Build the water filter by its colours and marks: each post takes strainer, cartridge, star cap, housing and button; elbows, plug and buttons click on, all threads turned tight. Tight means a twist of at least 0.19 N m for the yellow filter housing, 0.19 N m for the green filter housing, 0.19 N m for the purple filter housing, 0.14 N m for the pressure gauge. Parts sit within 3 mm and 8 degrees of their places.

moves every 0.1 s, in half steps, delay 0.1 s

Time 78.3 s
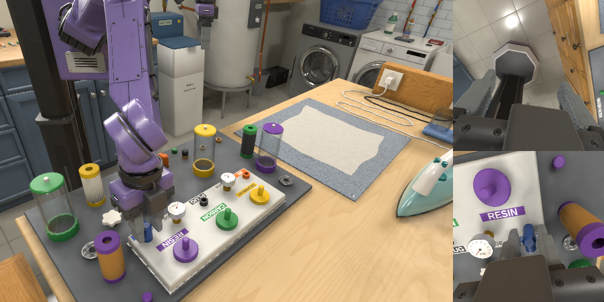C534 R473607341500600500431500427028e451506408 L484564514500600500523500403094e440505585

R500482502
R499466504
R498454518
R497454541500500500503
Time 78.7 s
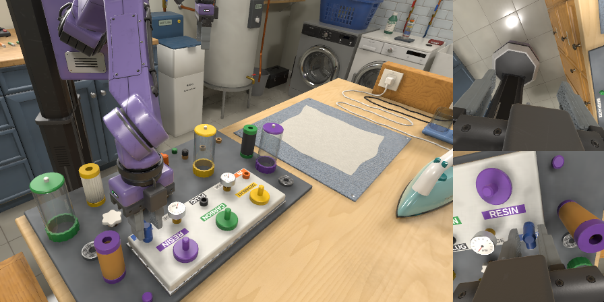C534 R473605342500600500431500427028e451505409 L484564514500600500523500403094e440505585

R495468583
R493482622
R491494648
R491500663
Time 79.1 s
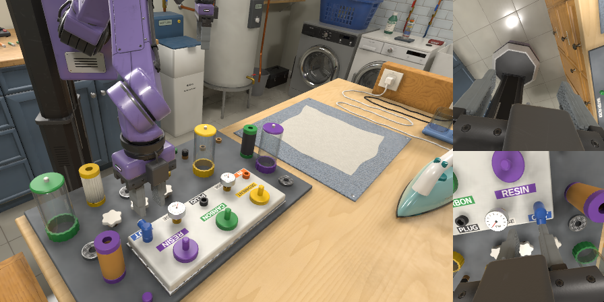C534 R473599353500600499431500427031e450496419 L484564514500600500523500403094e440505585

R489502667e490448612
R489504669e484456615
R489504667e478464614
R488508661e473472606
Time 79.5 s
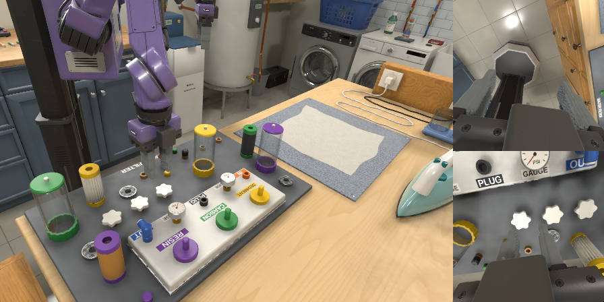C534 R471599379500600499431499427031e448487437 L484564514500600500523500403094e440505585

R489518638e478482583
R492530610e489492554
R495536569e501500520
R497536537e508506499
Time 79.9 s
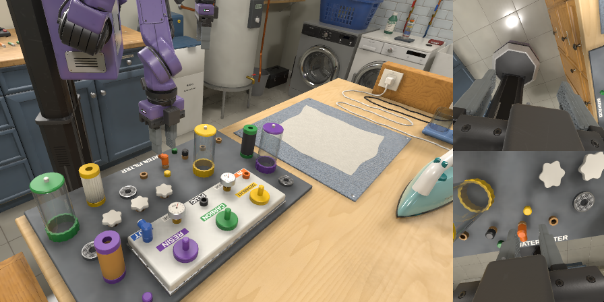C534 R470601403500600499431499427031e445483453 L484564514500600500523500403094e440505585

R500524514
hold
hold
hold
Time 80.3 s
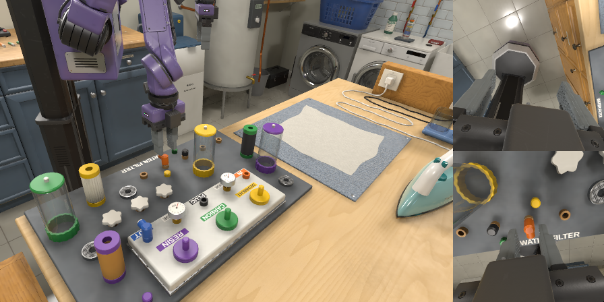C534 R469606408500600500431500427031e446484453 L484564514500600500523500403094e440505585

R498510502495500495500
R498522500491502489500
R496538501
R498546500
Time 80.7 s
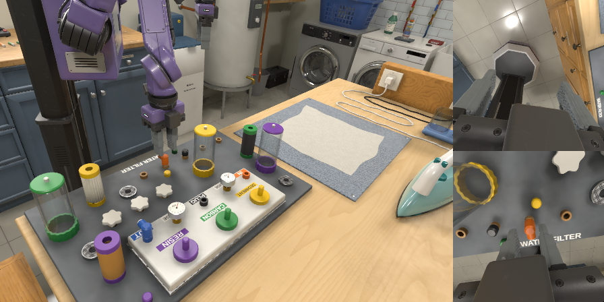C534 R469607408502600498431500428031e445483452 L484564514500600500523500403094e440505585

R498544500498500498500
R500532500
R500518500
R500508502500500498469
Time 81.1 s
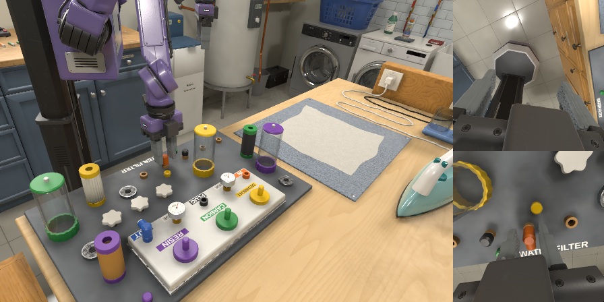C534 R469614408504600495431500428031e448485445 L484564514500600500523500403094e440505585

R498502502
hold
hold
hold
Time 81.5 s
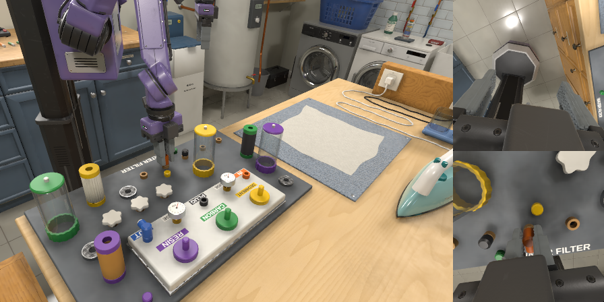C534 R469615408505600495431500428017e448485443 L484564514500600500523500403094e440505585

hold
R498486500
R498468500
R500438500500500502500
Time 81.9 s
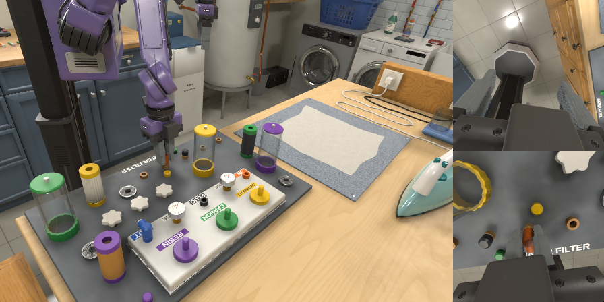C534 R469614408505600495431500428017e447485444 L484564514500600500523500403094e440505585

R500410500500500502500
R505380493502500502500
R510366485e445480588
R525376460502500504500e468490552
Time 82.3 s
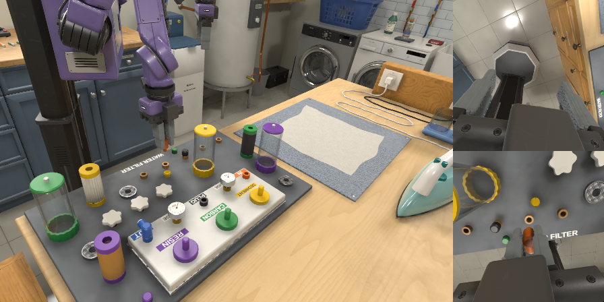C534 R470599408505600496431500428017e441481455 L484564514500600500523500403094e440505585

R540400438e501500506
R561444410502500504500e538512451
R579482391502500504500
R599516393
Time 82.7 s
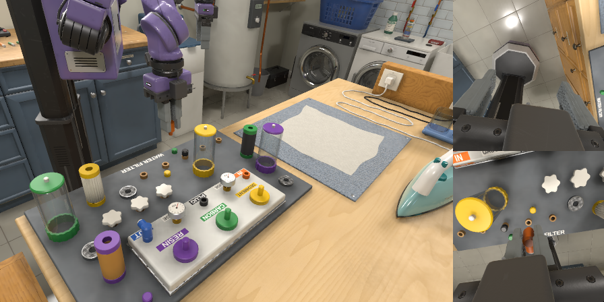C534 R476584397503600497431500428017e439480459 L484564514500600500523500403094e440505585

R617532408500500502500
R633540449500500502500
R642540490
R643542530502500500500e573568489
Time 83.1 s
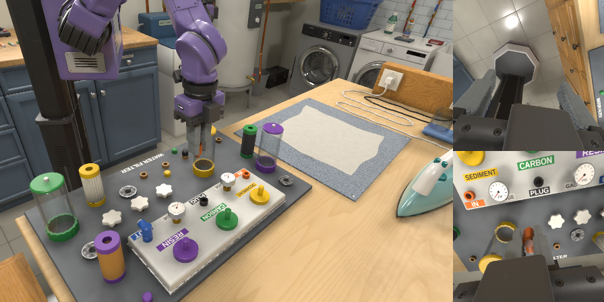C534 R496588384500600499431499428017e452488444 L484564513500600500523500403094e440505585

R638542551
R616548556502500500500
R593550549502500500500
R561548535
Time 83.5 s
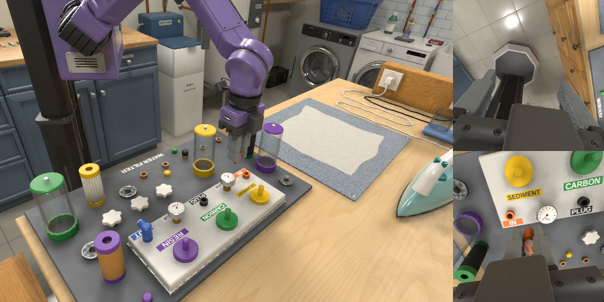C534 R517595391499600499431499428017e464499443 L484564514500600500523500403094e439505585

R535540520
R515526510
hold
hold
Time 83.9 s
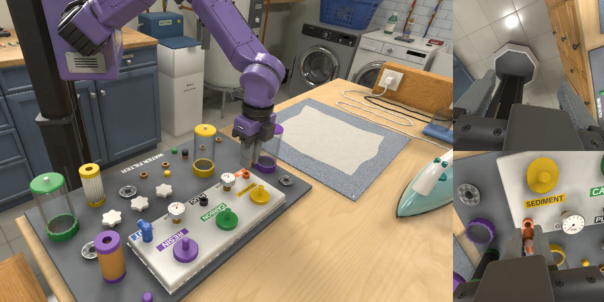C534 R523602394500600500431500428017e469505443 L484564514500600500523500403094e439505585

hold
hold
R500508500
R500518500
R500528500
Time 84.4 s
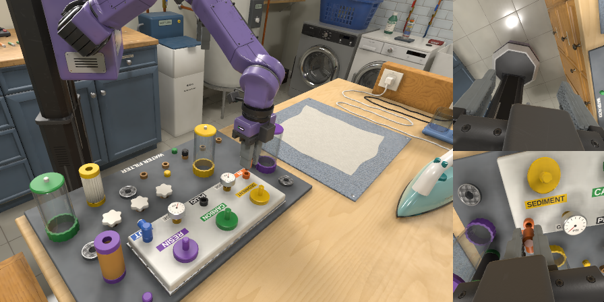C534 R523602394500600500431500428017e469505443 L484564514500600500523500403094e440505585

R500532500
R500532500
R500532500
R500528500
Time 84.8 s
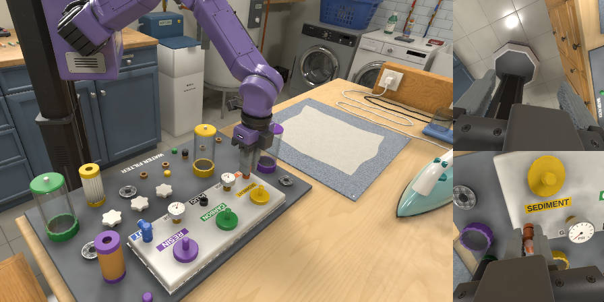C534 R523607394500600500431500428017e470508442 L484564514500600500523500403094e440505585

R500532500
hold
hold
hold
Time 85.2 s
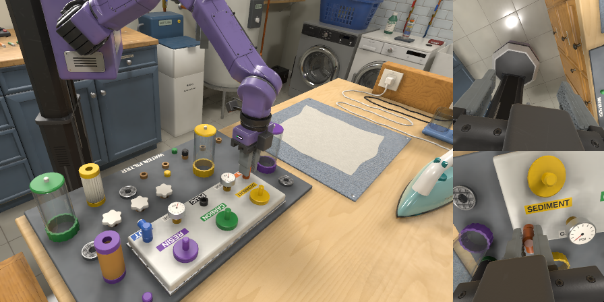C534 R523608394501600499431500428017e471509441 L483564514500600500523500403094e440505585

R500520500
R500510500
R500502500
R500496500
R500494500
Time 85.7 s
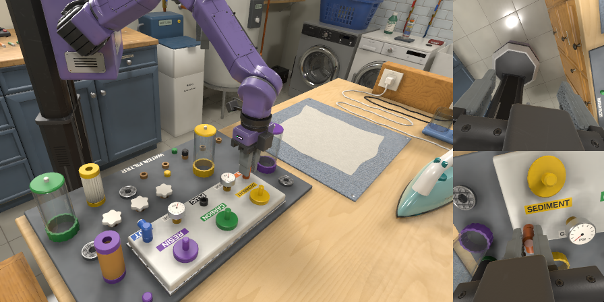C534 R523608394500600500431500428017e470508442 L484564514500600500523500403094e440505585

hold
hold
R500498500500500500500
hold
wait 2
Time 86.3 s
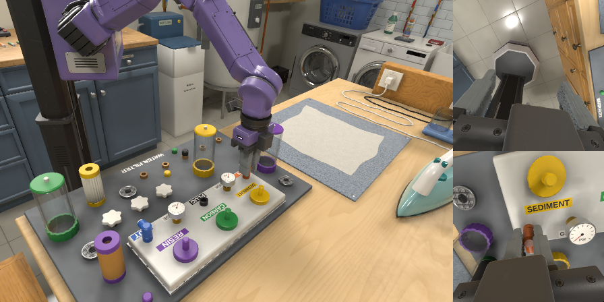C534 R523608394500600500431500428017e470508442 L484564514500600500523500403094e439505585

R500500500
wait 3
R500500500500500500511
R500498500
R500496500500500502500
R500494500
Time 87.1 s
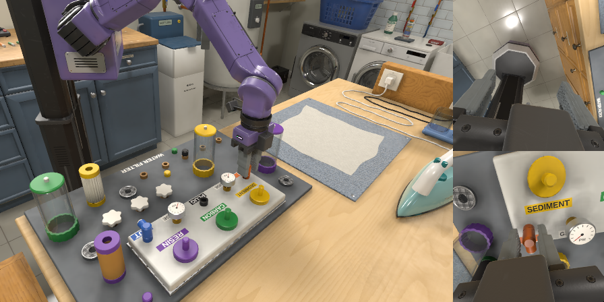C534 R523608394500600500431500428028e470508442 L484564514500600500523500403094e440505585

hold
R500488500
R500472500
R498440502500494500500
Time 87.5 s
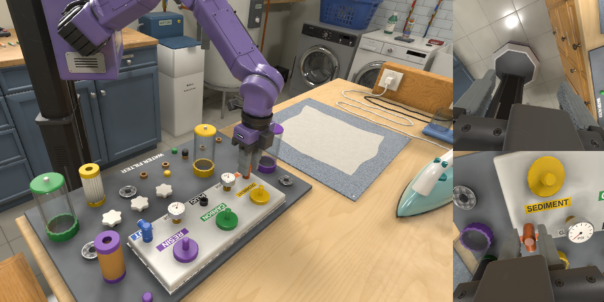C534 R523606394500600500431500428028e470508442 L484564514500600500523500403094e440505585

R493402505500484500503
R476376515500476500500
R453368528500470500500
R422386548500466500500e416412551
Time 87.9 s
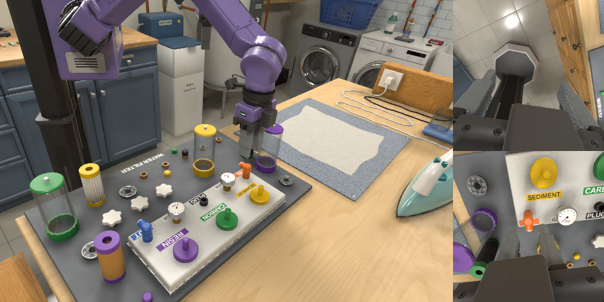C534 R522591395500600500438500422031e465500443 L484564514500600500523500403094e440505585

R393416564500464500500e401414565
R375452579500464502500e395424574
R364480584500464502500e390436571
R366514584502464502500e399452561
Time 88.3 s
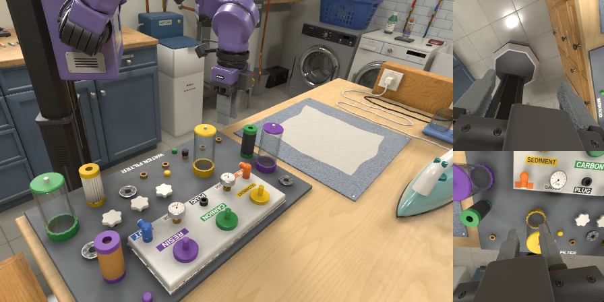C534 R505577406501600500455500411031e450486453 L484564514500600500523500403094e440505585

R373548577502464502500
R395586564502464502500
R423618546500466502500
R453630528500468502500
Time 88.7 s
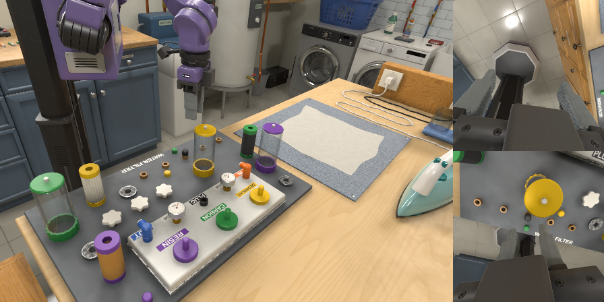C534 R485585418501600500474500403031e435479461 L484564514500600500523500403094e440505585

R477624513500472502500
R491598505500478502500
R496570502500484500500
R498540502
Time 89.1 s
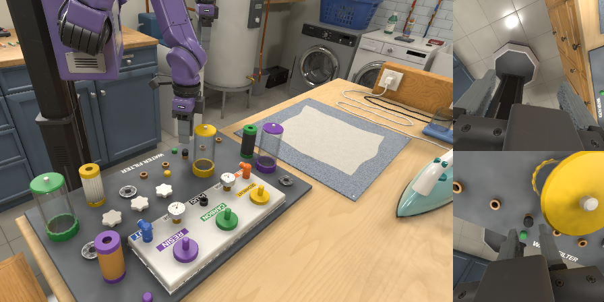C534 R481605420499600501489500401031e442482454 L484564514500600500523500403094e439505585

hold
hold
hold
R500502500
R498508500
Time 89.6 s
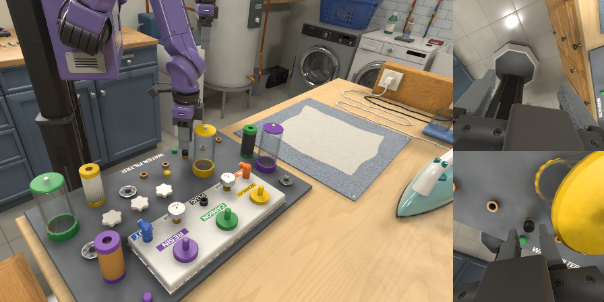C534 R481608420500600500492500400031e446484450 L484564514500600500523500403094e439505585

R498518500
R498530500
R500538500
R500536500
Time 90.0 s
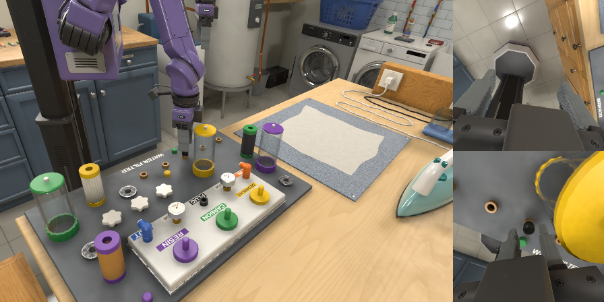C534 R481611420500600500492500400031e447485449 L484564514500600500523500403094e439505585

R500528500
hold
R498506500500498500469
hold
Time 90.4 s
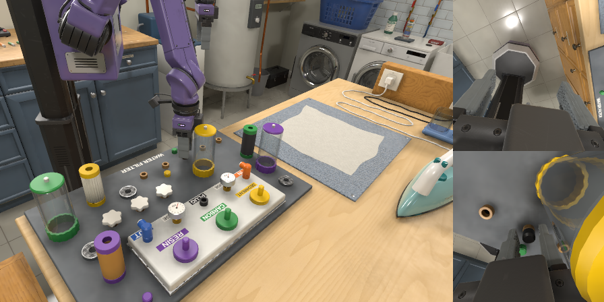C534 R481616420500600501492501400031e451487446 L484564514500600500523500403094e439505585

R500500500
hold
hold
hold
R500486500
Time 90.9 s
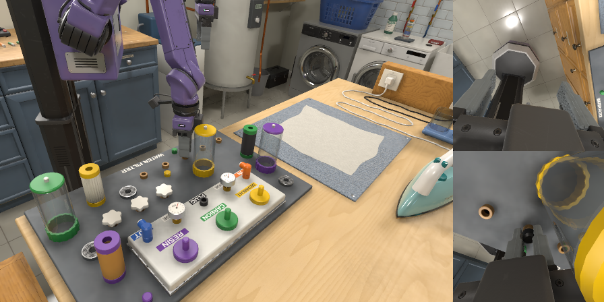C534 R481616420500600501493501400017e451487446 L484564514500600500523500403094e439505585

R500470500
R498442496e462474537
R492418487e447466543
R483404464e436464532
